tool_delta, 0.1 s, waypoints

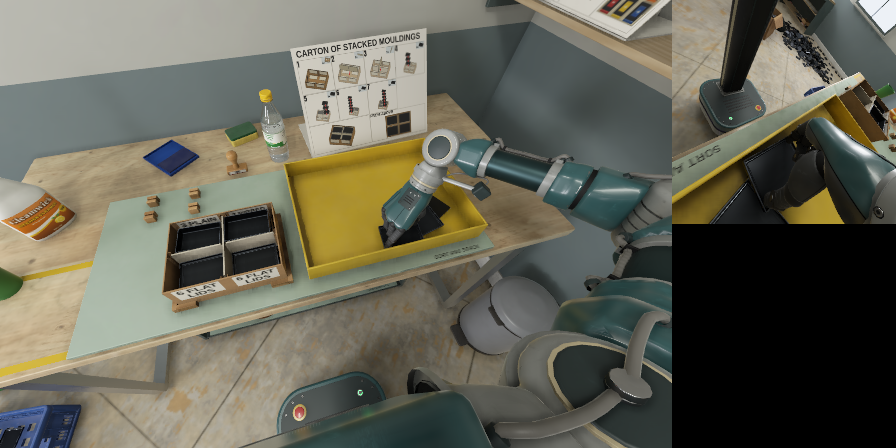R 161 540 339, 8 99 6, -74 10 -67, 56, tips 13 -2 124, 11 94 125, 6 43 74, -10 40 66, -21 39 60. Base. Camera 578, 0 83 56, 100 0 0

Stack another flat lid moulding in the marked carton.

R500500500500501500506t501498501i499508498m500500501r500500501l500500500
